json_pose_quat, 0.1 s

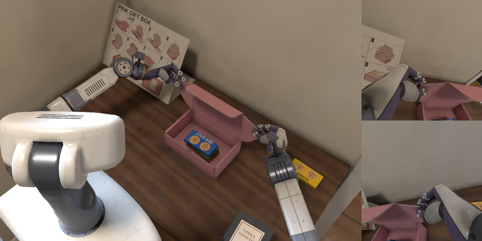R 644 -20 939, 14 85 -50, 99 -17 0, 0, tips 15 37 124, 24 52 125, 7 53 125, -10 40 65, -21 39 59. L 636 302 938, 18 -85 -50, -98 -21 0, 0, tips 15 -40 124, 24 -53 125, 6 -55 125, -10 -40 61, -21 -39 55. Base. Camera -14 -301 1866, 45 42 -79, 67 -74 -1
{"right": {"position": [0.644, -0.020, 0.939], "rotation": [0.324, -0.661, -0.559, -0.381], "gripper": 0.000, "thumb": [0.015, 0.037, 0.124], "index": [0.024, 0.052, 0.125], "middle": [0.007, 0.053, 0.125], "ring": [-0.010, 0.040, 0.065], "little": [-0.021, 0.039, 0.059]}, "left": {"position": [0.636, 0.302, 0.938], "rotation": [0.315, 0.673, -0.545, 0.387], "gripper": 0.000, "thumb": [0.015, -0.040, 0.124], "index": [0.024, -0.053, 0.125], "middle": [0.006, -0.055, 0.125], "ring": [-0.010, -0.040, 0.061], "little": [-0.021, -0.039, 0.055]}, "base": [0.000, 0.000, 0.000]}

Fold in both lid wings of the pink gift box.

{"right": {"rotation": [0.323, -0.663, -0.558, -0.382], "thumb": [0.016, 0.047, 0.121], "index": [0.022, 0.047, 0.124], "middle": [0.005, 0.048, 0.123], "ring": [-0.010, 0.040, 0.062], "little": [-0.020, 0.039, 0.056]}, "left": {"position": [0.635, 0.302, 0.938], "rotation": [0.316, 0.675, -0.542, 0.388], "thumb": [0.016, -0.050, 0.120], "index": [0.022, -0.048, 0.123], "middle": [0.006, -0.050, 0.123], "ring": [-0.010, -0.040, 0.059], "little": [-0.021, -0.039, 0.054]}}
